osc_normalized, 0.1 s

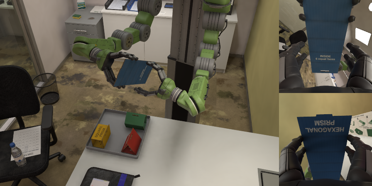R 666 55 618, 3 98 -17, 54 -16 -82, 113, tips 18 -66 148, 18 64 147, -18 64 147, -18 -65 147. L 582 88 555, -3 -99 17, -54 16 83, 112, tips 19 64 146, 18 -64 147, -18 -64 147, -18 64 146. Base. Camera 1363 602 1250, -63 -44 -64, -55 83 -2

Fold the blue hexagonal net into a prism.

[0.000, 0.000, 0.000, 0.000, 0.000, 0.000, -0.56, 0.000, 0.000, 0.000, 0.000, 0.000, 0.000, 0.000, 0.000, 0.000, 0.000, 0.000, 0.000, -0.003, -0.004, 0.000, 0.000, 0.000, 0.000, -0.77, 0.000, 0.000, 0.000, 0.000, 0.000, 0.000, 0.000, 0.000, 0.000, 0.000, 0.000, 0.000, 0.000, 0.000, 0.000]
